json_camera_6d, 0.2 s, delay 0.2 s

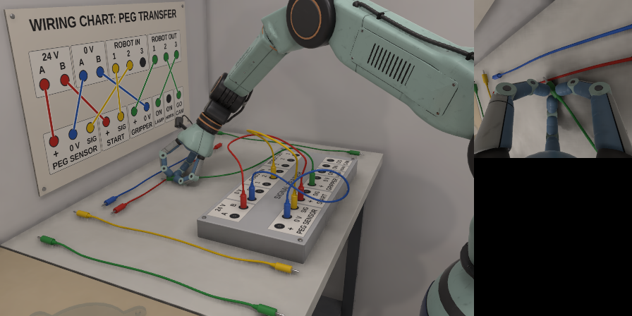R -158 50 1074, -56 81 17, 80 46 39, 11, tips 0 -14 133, 12 6 133, -12 5 133. Base. Camera 436, -1 -93 -36
{"arm": {"position": [-0.158, 0.050, 1.074], "rotation": [-0.235, -0.354, 0.905, 0.797, 0.462, 0.388], "gripper": 0.011, "thumb": [0.000, -0.014, 0.133], "index": [0.012, 0.006, 0.133], "middle": [-0.012, 0.005, 0.133]}, "base": [0.000, 0.000, 0.000]}

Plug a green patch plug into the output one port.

{"arm": {"position": [-0.157, 0.041, 1.071], "rotation": [-0.236, -0.353, 0.906, 0.797, 0.462, 0.388], "gripper": 0.000, "thumb": [0.000, -0.011, 0.131], "index": [0.008, 0.004, 0.129], "middle": [-0.009, 0.005, 0.130]}, "base": [0.000, 0.000, 0.000]}
